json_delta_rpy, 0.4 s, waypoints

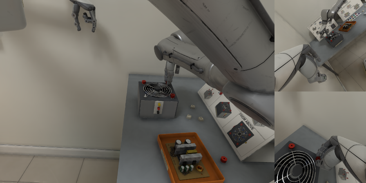R 619 -141 111, 2 2 -100, 83 55 3, 9, tips 16 36 134, 26 63 135, 6 60 134, -11 46 60. L 497 254 272, 0 0 -100, -56 83 0, 31, tips 13 -18 134, 16 -84 136, 7 -47 80, -11 -43 71. Base. Camera -1 -447 438, 69 52 -50, 63 -77 7

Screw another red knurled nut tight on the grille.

{"right": {"position": {"x": 0.8, "y": 0.8, "z": 0.2}, "rotation": {"roll": 0.1, "pitch": -1.1, "yaw": -50.2}, "grip": 0.00, "thumb": {"thumb_x": 0.7, "thumb_y": 10.0, "thumb_z": -2.9}, "index": {"index_x": -0.8, "index_y": -6.2, "index_z": -2.4}, "middle": {"middle_x": 0.0, "middle_y": -3.3, "middle_z": -1.4}}, "left": {"position": {"x": -0.1, "y": 1.2, "z": -0.3}, "thumb": {"thumb_x": -0.1, "thumb_y": 0.0, "thumb_z": 0.0}, "index": {"index_x": 0.0, "index_y": 0.2, "index_z": 0.0}, "middle": {"middle_x": 0.0, "middle_y": -0.2, "middle_z": 0.1}, "ring": {"ring_x": 0.0, "ring_y": 0.0, "ring_z": 0.2}}}
